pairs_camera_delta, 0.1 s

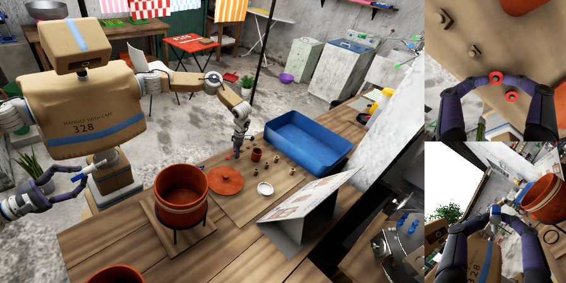R -376 93 643, 80 -47 38, 34 87 35, 14, tips 0 -15 145, 0 15 146. L 131 73 1302, -9 75 65, 5 66 -75, 21, tips 0 20 130, 0 -17 131. Base. Camera 907, 9 -75 -65

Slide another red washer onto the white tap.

R: position x=+0 y=+0 z=+0 rotation rx=+0.1 ry=+0.0 rz=+0.0 grip=-14 thumb thumb_x=+0 thumb_y=+25 thumb_z=-14 index index_x=+0 index_y=-38 index_z=-24 | L: position x=+0 y=-2 z=-2 grip=-15 thumb thumb_x=+0 thumb_y=-4 thumb_z=-2 index index_x=+0 index_y=+6 index_z=-3 | base forward=+0 left=+0 turn_left=+0.0
